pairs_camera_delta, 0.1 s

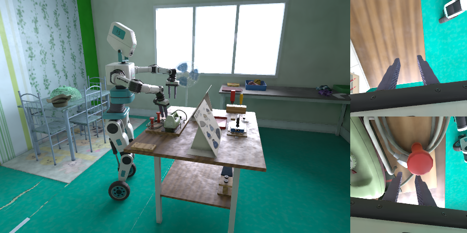R -91 0 1922, 16 85 50, -78 -20 59, 35. L -28 -198 2250, -1 95 33, -96 -10 26, 46. Base. Camera 679, 0 -95 -32

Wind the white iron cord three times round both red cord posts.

R: position x=+0 y=-9 z=-3 | base forward=+0 left=+0 turn_left=+0.0
